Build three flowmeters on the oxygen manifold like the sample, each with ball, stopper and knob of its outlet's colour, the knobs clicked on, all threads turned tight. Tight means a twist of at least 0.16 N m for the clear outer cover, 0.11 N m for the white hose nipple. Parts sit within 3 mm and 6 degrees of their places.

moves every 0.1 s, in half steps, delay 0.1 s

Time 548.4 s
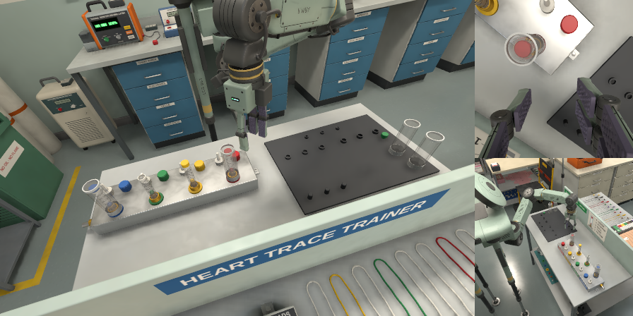C545 R501581349499600500554500584050e557538416

R585506515500460500500
R584504517500460500500
R580504516500462500500
R580506516500462498500
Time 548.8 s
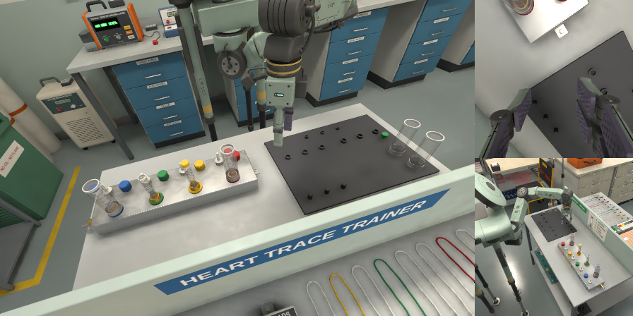C545 R519582352500600500528500596050e564538428

R585506515500460498500
R583504515500462500500
R582504517500462500500
R582506517502462500500
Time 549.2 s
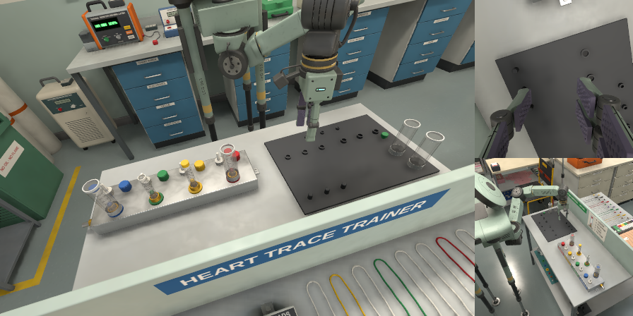C545 R536583356500600500499500600050e567539438

R583506515500462498500e504494537
R583506515500462498500
R584504517500460498500
R580504516500462500500
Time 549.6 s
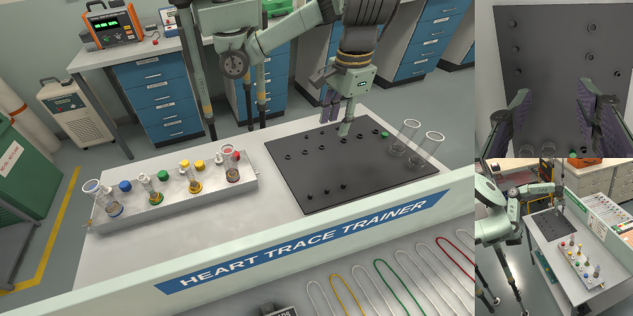C545 R554584359500600500472500596050e569538446

R582506517500460500500
R582506517500460500500
R582504517500462498500
R582504517500462498500
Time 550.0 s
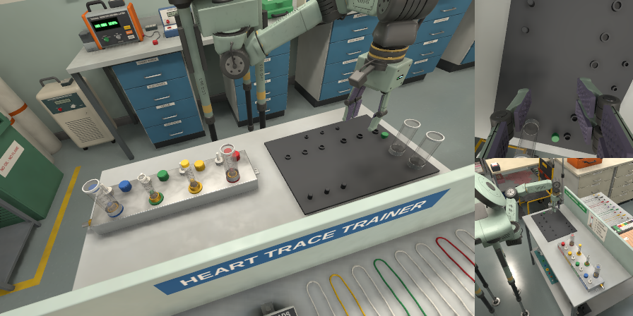C545 R571585363499600500445500584050e570539451

R583504515500460500500
R583506515500460500500
R582506517500462498500
R582506517500462498500
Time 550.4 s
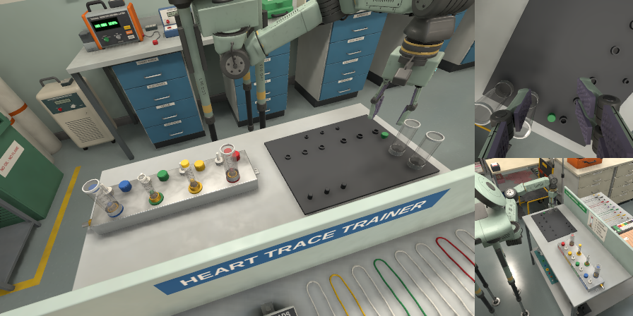C545 R589586366499600500424499565050e571540453

R580506516500462498500
R573512513500466498500
R559518511500472500500
R537520508498482500500
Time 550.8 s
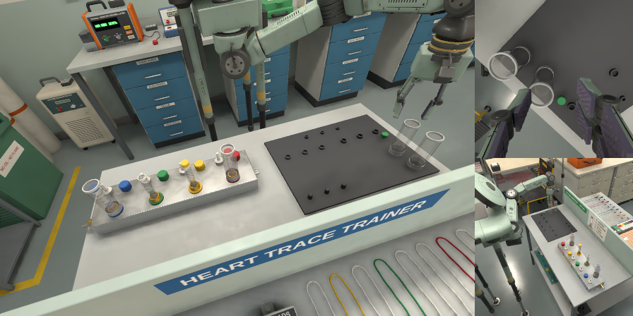C545 R604588369500600500410499543050e571542452

R523520506498490498500
R510512502500496498500
hold
hold
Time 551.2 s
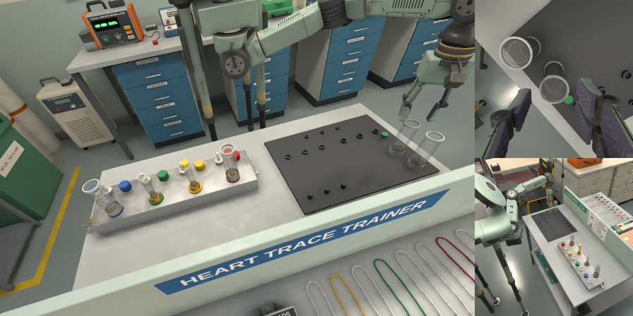C545 R609591370500600500407500537050e572544451

hold
R500520500
R500540500
R500548502
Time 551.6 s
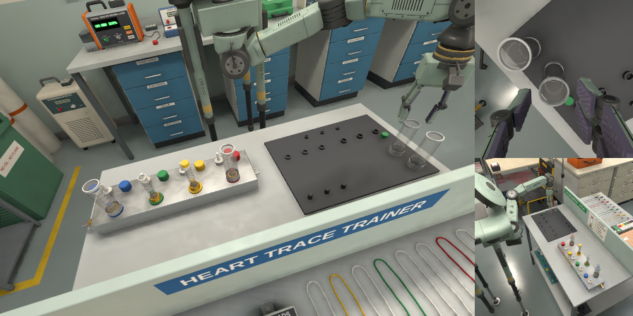C545 R609592370500600500407500537050e572545451

R500542500
R500540500
R500536500
R500526500
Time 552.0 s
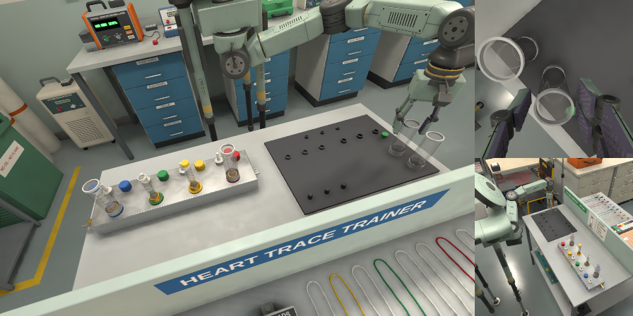C545 R609603370500600500407500537050e574549453

R500516500
hold
hold
R500500500500500500479
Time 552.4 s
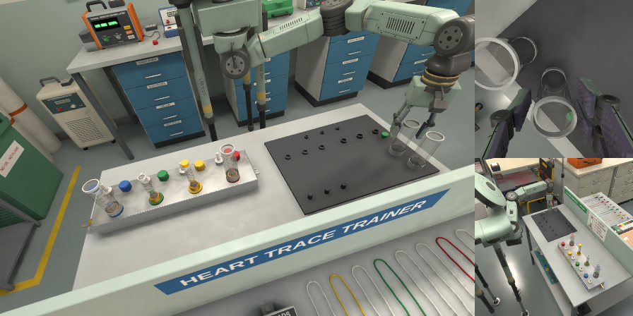C545 R609606370500600500407500537050e575551453

hold
hold
hold
hold
